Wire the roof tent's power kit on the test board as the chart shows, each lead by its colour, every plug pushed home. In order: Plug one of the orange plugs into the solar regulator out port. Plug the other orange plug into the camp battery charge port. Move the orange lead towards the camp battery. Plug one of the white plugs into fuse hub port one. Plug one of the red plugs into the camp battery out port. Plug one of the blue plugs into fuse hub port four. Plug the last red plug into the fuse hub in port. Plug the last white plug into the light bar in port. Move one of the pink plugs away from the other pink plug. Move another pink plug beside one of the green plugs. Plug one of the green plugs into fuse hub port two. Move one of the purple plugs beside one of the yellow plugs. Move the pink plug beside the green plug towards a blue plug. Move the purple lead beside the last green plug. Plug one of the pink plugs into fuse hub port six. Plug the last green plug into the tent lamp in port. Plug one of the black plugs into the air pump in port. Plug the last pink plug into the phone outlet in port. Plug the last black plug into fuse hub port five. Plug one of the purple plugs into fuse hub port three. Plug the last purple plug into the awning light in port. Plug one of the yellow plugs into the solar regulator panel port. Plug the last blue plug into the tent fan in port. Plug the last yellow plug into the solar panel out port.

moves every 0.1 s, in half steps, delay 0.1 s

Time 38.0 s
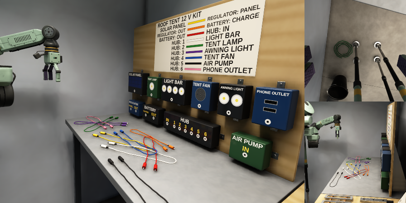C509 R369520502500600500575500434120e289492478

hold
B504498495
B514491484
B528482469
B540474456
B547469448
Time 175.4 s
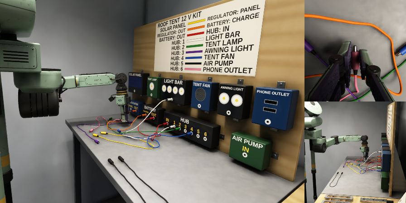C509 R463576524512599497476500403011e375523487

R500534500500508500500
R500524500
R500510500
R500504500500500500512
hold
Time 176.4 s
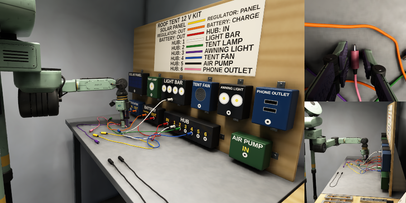C509 R463582524511599496471500404023e375527488

R499478502500500500516
R495454504500498500500
R487438506500494500500e494462495
R474442512501476504500
R462458520502458508500
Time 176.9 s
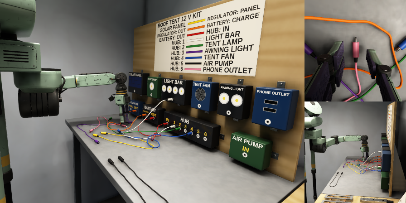C509 R461572525511599497477500403040e374521487

R457474523501446510500
R455486524498444509500
R455492524498444509500e489480493
R454496522498446509500e489480493
R458498521498454509500e491480492
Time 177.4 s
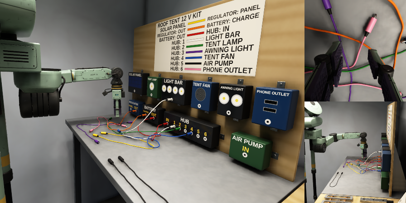C509 R449567531503600500526500403040e371515484

R463500517500466506500
R475500514499480504500
R484500509
R491500505500498500500
hold
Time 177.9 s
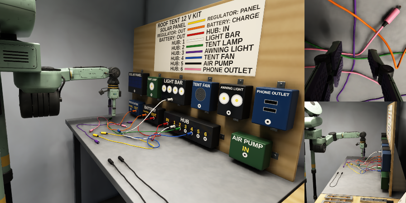C509 R443567534500600500542500409040e369514483

hold
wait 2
R505508503500500500478
R509518503
R512534507
R515544508
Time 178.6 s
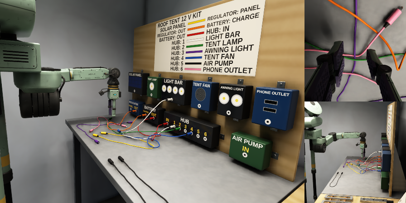C509 R444570535500600500542500409028e370516484

R512548507
R507546504e506516505
R505540503
R502530499
R500520500
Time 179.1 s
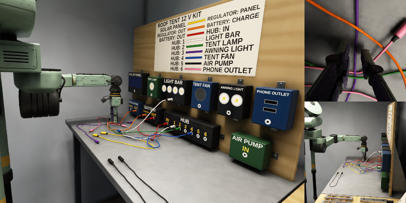C509 R446580536500600500542500409018e372520486

R500512500500500500482
R500506500
hold
hold
hold
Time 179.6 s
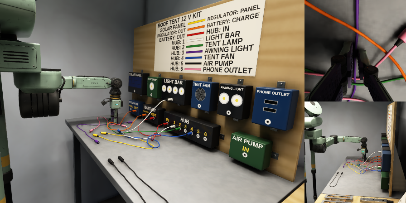C509 R446583536500600500542500409003e372522486

hold
hold
hold
hold
hold
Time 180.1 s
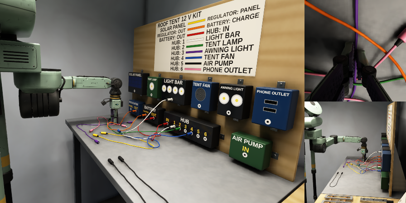C509 R446583536500600500542500409002e371522486

R496496501500498500500
R490492501500494500500
R479486500500488500500
R470484498500482500500
R463484496500476500500
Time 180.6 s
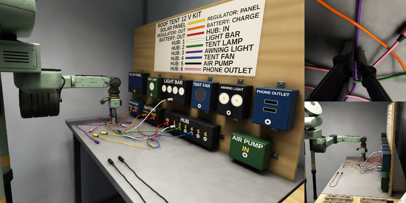C509 R442581536500600500549500413002e369521484

R461488495500472500500
R460492493500472500500
R458494494498472501500e469486480
R458494492498474501500e471488481
R458494492500478500500e468490478
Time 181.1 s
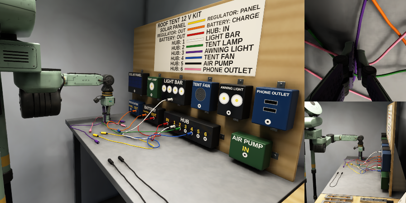C509 R432578534500600500569500427002e361518479

R460496491500486500500e471498479
R465496494
R474498495
R482498497
hold
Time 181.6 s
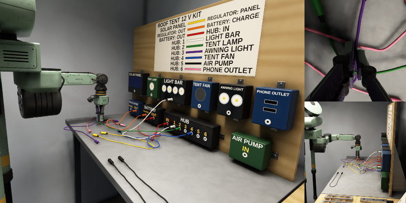C509 R425578533500600500573500432002e355518476

hold
R500500500
hold
hold
hold
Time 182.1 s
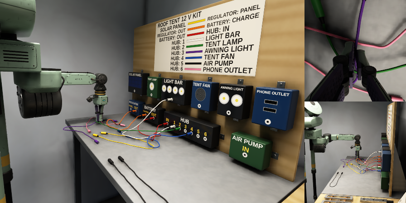C509 R424578533500600500573500432002e355518475

hold
hold
hold
hold
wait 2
R500496500507500494500
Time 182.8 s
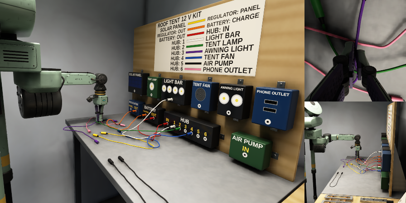C509 R424578533500600500573500432002e355518475

R500490500514500490500
R500486500516500485500
R501486502516500485500
R501486502518500482500
R502484499519502480500e459518462
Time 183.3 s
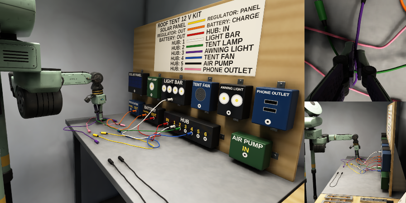C509 R424575533510599512573500432002e347521468

R502484499521514479500e458524458
R502484499521526479500e460536458
R499484498518540478500e463546459
R501482496514550477500e473552466
R500484492508560485500e489542484
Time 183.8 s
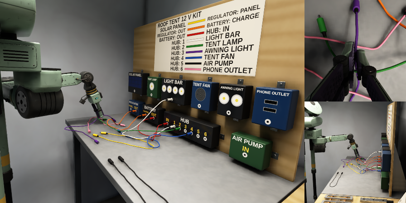C509 R425571533530592523561501420002e339528460

R499484490502566493500e506524507
R498486486499572498500e516514520
R497490482500576500500e523508529
R496494480501580502500e529502535
R496498478501582502500e535502540
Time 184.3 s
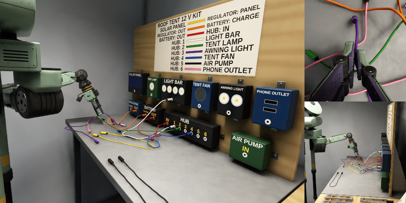C509 R424567529546589499498500400002e341535463

R494506481498580501500e537502539
R494512485498580501500e542502542
R495516491500578500500e544492543
R494518495500572500500e538468537
R494520500500564500500e535450533
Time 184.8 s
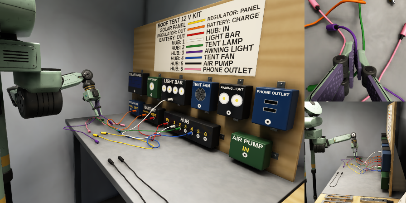C509 R423569525534589470434500425002e351533473

R495520504502558501500e533444528
R495518506508542506500e521452515
R495518506515524508500e504466501
R495518506517510509500
R496516507519504509500
